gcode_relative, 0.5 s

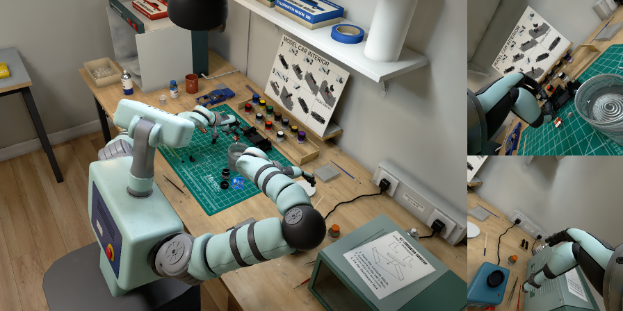R 503 -157 1064, 30 -11 -95, 89 -32 32, 81, tips 13 -10 103, 18 89 104, 3 90 105. L 602 334 916, 37 6 -93, -93 -2 -37, 4, tips 15 -27 91, 16 -48 93, 5 -38 52. Base. Camera -112 -717 1889, 43 62 -66, 84 -54 3

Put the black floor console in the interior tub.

T1 G91 G1 X0.3 Y-0.4 Z-0.7
T2 G91 G1 X0.7 Y0.2 Z-1.3 A0.0 B0.0 C0.0 S0.0
